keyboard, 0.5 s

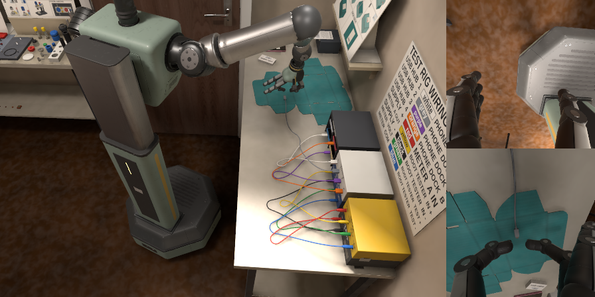R 265 997 1111, -12 99 12, -99 -12 -1, 18, tips 0 -21 129, 23 100 131, 0 15 131, -23 101 130. L -526 1421 1125, -1 100 0, 89 0 -45, 126, tips 0 76 145, 23 -74 147, 0 -74 147, -23 -74 147. Base. Camera 1891, -2 79 62, 100 2 0

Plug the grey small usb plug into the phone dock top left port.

R> d1 f23 w2 x5 thumb 0 0 -1 index 0 -1 1 middle 0 0 -1 ring 0 -1 1
